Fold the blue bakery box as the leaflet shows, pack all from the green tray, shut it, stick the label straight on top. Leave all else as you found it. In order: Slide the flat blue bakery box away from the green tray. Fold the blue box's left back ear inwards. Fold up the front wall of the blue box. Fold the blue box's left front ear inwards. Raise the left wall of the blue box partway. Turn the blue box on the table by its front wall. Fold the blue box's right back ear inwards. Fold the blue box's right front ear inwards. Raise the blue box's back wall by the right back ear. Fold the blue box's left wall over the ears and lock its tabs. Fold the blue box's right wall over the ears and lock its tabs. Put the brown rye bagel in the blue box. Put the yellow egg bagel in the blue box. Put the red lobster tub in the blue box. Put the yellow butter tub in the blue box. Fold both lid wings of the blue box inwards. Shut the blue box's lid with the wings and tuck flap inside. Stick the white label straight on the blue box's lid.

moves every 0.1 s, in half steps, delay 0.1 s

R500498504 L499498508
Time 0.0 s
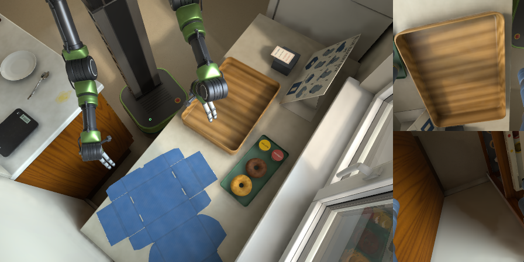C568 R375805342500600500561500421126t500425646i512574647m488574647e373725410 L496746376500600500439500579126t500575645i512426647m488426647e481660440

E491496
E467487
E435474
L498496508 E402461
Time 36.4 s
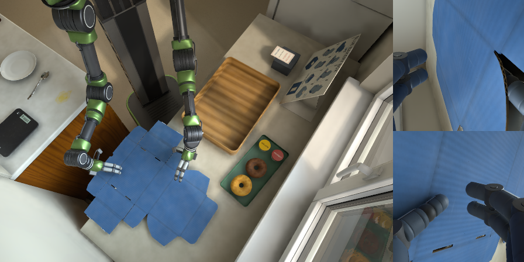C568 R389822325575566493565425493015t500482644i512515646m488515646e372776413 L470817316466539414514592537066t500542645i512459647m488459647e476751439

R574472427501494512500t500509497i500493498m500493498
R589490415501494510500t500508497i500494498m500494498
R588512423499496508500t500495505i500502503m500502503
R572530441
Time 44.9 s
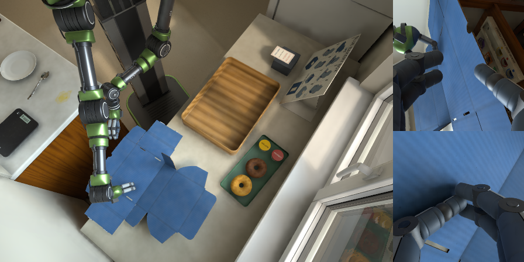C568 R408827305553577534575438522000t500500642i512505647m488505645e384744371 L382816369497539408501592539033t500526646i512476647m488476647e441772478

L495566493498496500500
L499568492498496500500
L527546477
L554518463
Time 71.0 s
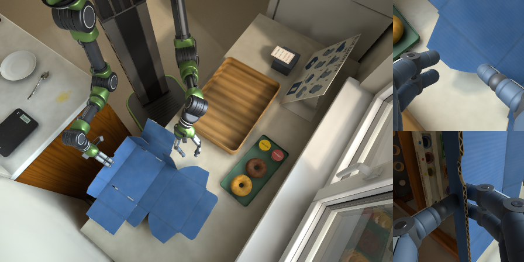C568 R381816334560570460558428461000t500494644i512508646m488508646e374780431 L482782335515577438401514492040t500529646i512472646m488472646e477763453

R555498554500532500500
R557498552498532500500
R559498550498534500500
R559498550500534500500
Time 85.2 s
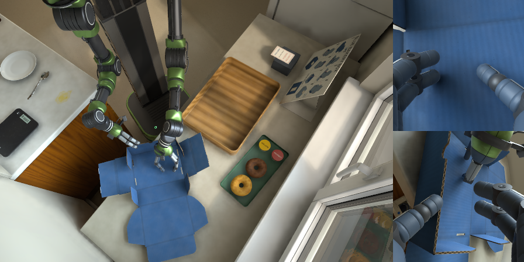C568 R414802355575551458527418449033t500474645i512524647m488524647e377781453 L453824328514576436401512492039t500529646i512472646m488473646e466760448

hold
R498492504 Lt500509501
hold
hold
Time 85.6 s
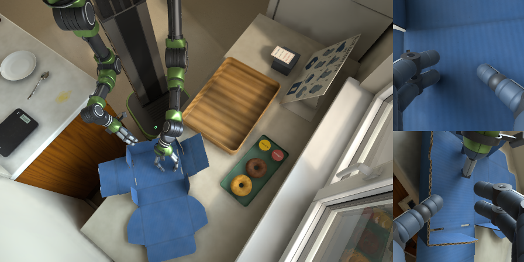C568 R413798357571554454522421442033t500475645i512524647m488524647e377781455 L453824328514576436401512492039t500529646i512472646m488473646e466760448

hold
Lm500499501
hold
R498500500
Lt500508502
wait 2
R499484490503514494500 Lm500498501
R498468478507528489500
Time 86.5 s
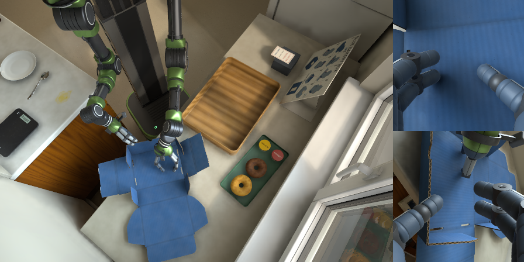C568 R413798357571554454522421442033t500475645i512524647m488524647e377781454 L453824328515576436401512492039t500529645i512472646m488473646e466760448

R497456468510540483500
R496456461514542481500
R496460459516542482500
R498464458518542482500
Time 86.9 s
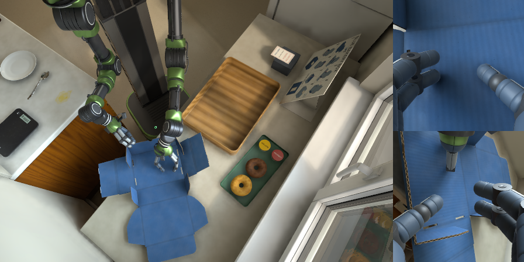C568 R412793352565551444505423436033t500475645i512524647m488524647e377781453 L453824328515576436401512492039t500529645i512472646m488473647e466760448

R498466456520542482500
R498470456522540482500
R499474454524540484500
R499478454526538485500 Lm500497500
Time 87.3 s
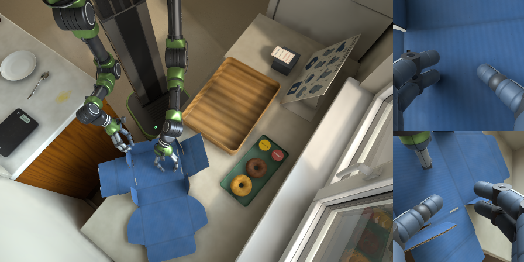C568 R411787345556552435481432429033t500475645i512524647m488524647e377781447 L453824328515576436401512492039t500529645i512472646m488473647e466760448

R499482452528538485500
R499486452527538487500
R499490454527538487500
R499494454525540487500
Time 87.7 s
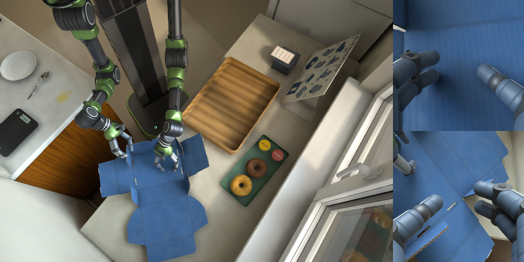C568 R411784337546557432460445426033t500475645i512524647m488524647e377781438 L453824328514576436401512492040t500529645i512472646m488471647e466760448

R499498454524542484500
R499502454522542484500 Lm500500501
R499508454520542484500 Lm500501500
R499512454520542486500
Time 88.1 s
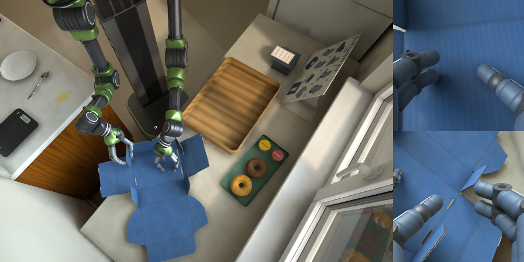C568 R411783329535564432440460431033t500475645i512524647m488524647e377780431 L453824328514576436401512492040t500529645i512472646m488470647e466760448

R499516454520542486500 Lm500501500
R499520454522542486500 Lm500502500
R499524452522542484500
R499528452522540484500 Lt500508502
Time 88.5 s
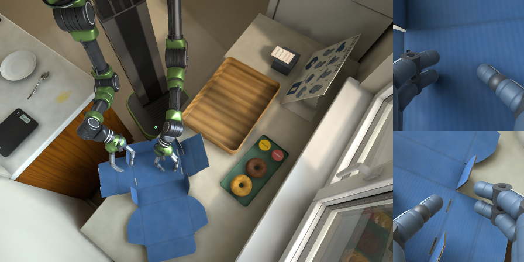C568 R410786321524570432422473444033t500475645i512524647m488524647e378779427 L453824328514576436401512492040t500529645i512472646m488471647e466760448

R499532452520540484500
R499538454520542486500 Lm500503500
R499542454520542486500
R499544454520542486500
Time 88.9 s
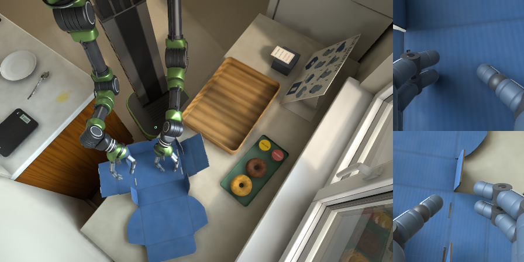C568 R410791313515576437409486462033t500475645i512524647m488524647e379778421 L453824328514576436401512492040t500529645i512472646m488471647e466760448

R499548454520540486500
R501552454517536488500t500499500m500499500 Lt500508502
R506558458513526489500t500505499i500496499m500495499 Lm500503499
R510560461509516495500t500502501i500497500m500497500
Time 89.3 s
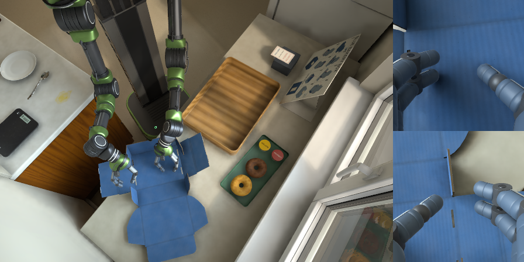C568 R409800305507582443402497483033t500475645i512524647m488524647e380777416 L453824328514576436401512492040t500529646i512472646m488471647e466760448

R514564465t500503499i500497499m500497499
R515560469t500510497i500491498m500492498 Lm500501500
R512544479t500503500i500498500m500498500 Lm500499500
Rt500508498i500494499m500494499
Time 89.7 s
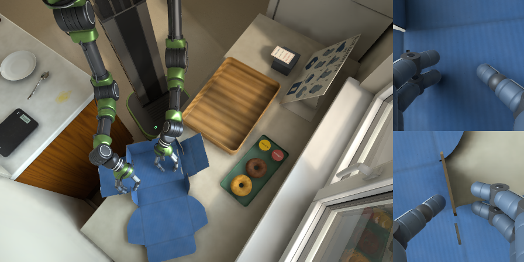C568 R411810299505584446401500490024t500479644i512520646m488520646e381775412 L453824328514576436401512492038t500529646i512472646m488474646e466760449

R502508496t500495502i500504501m500504501 Lm500498500
Rt500500502i500498501m500498501 Lt500509502
Rt500500502i500498501m500497501
Rt500503501m500496501
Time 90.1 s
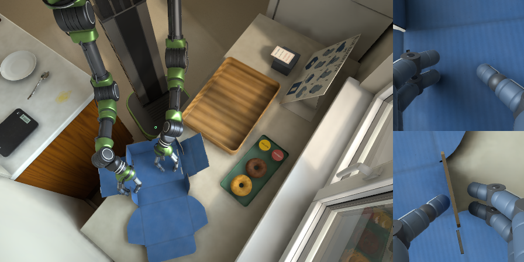C568 R412813298505584446401500490020t500481645i512518646m488518646e381775411 L453824328514576436401512492039t500529646i512472646m488472646e466760449

Rt500505500i500496500m500495500
Rt500505500i500496500m500495500
Rt500505500i500496500m500494500
Rt500505500i500496500m500495500
